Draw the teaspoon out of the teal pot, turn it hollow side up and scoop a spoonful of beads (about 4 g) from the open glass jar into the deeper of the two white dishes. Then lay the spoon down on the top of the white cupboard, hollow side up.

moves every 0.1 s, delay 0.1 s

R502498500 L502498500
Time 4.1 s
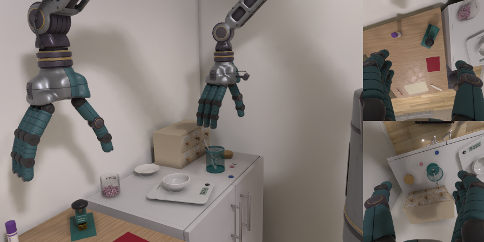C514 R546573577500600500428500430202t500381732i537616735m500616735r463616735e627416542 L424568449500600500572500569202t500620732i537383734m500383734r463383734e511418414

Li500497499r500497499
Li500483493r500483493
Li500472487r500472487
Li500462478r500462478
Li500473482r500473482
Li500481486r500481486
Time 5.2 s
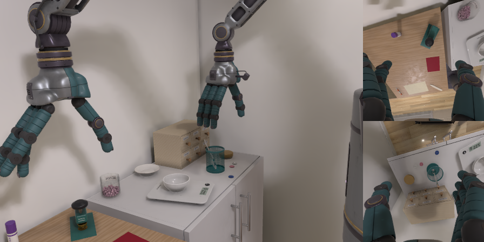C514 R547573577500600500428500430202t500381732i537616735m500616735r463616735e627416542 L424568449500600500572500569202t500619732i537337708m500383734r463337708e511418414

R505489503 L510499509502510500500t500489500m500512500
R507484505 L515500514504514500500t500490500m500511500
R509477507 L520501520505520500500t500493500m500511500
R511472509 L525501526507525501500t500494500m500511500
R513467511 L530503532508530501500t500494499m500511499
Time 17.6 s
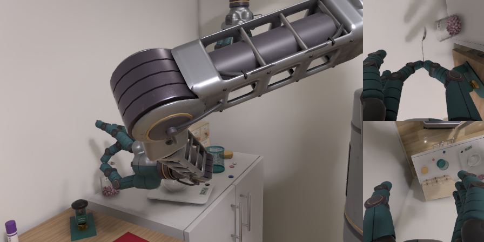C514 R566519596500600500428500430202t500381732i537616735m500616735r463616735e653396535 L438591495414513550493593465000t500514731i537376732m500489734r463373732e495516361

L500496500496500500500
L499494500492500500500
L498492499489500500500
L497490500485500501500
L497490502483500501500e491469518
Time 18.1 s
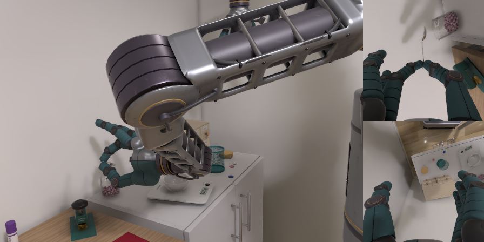C514 R566519596500600500428500430202t500381732i537616735m500616735r463616735e653396534 L438591495415517549493590457000t500514731i537376732m500489734r463373732e493510363

L497490503481499500500e492469522
L496491504481499500500
L497491507480499500500
L498494508480499500500
L499495511481499500500
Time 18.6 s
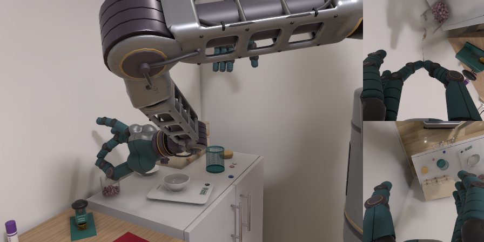C514 R566519596500600500428500430202t500381732i537616735m500616735r463616735e653396535 L435588496414530542492572431000t500514731i537376732m500489734r463373732e489493373

L499498512481499500500
Re497504503 L500500515481499500500e500485542
L501502516481499500500e501491541
L503505516484499500500e502495539
L503507514487499500500e503501536
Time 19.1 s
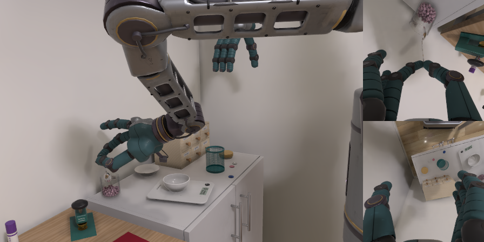C514 R566519596500600500428500430202t500381732i537616735m500616735r463616735e653396534 L434589502414543527492541409000t500514731i537376732m500489734r463373732e487482393

L502508510491500500500
L502511506494500500500
L501510504
L502511503
L501509502502500500500
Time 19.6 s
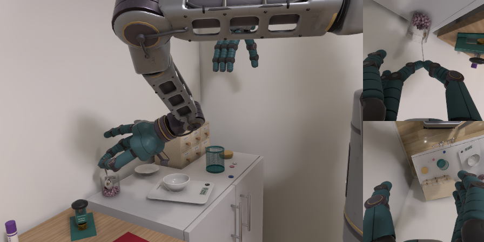C514 R566519596500600500428500430202t500381732i537616735m500616735r463616735e653397534 L434594507414547520492527404000t500514731i537376732m500489734r463373732e488483405

L501507501504500500500
L501506499507500499500
L501506498509501499500e498515485
Re496502503 L500505497511501500500e498518482
L500506494512500500500e499521481
